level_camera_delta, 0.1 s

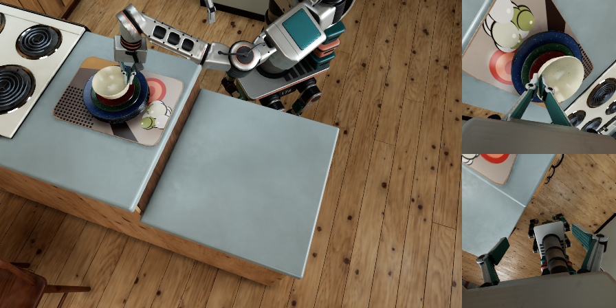R -103 923 1005, 0 100 0, -44 0 90, 144. L -365 1021 768, -30 95 -6, -94 -31 -18, 3. Camera 1288, 0 91 42, 100 0 0

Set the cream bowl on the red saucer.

R500500500500500500501 L500510500500500501497
